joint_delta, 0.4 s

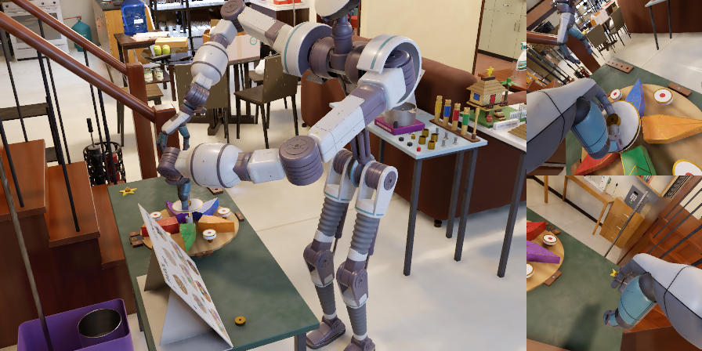R joints 36 105 -60 125 33 -36 82, 446 -563 964, 0 0 -100, 95 -32 0, 54, tips 22 21 153, 30 95 155, 5 96 155. L joints 80 7 -87 70 104 -66 -67, 610 -231 901, -1 0 -100, 53 85 0, 11, tips 24 -35 133, 27 -78 135, 8 -56 79. Torso joints 547. Camera 1435 1262 1819, -56 -70 -43, -77 64 -3

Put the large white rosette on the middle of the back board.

R500500500500500500500501t500500500i500500500m500500500 L494501502498500502494489t500494498i500508497m500501501
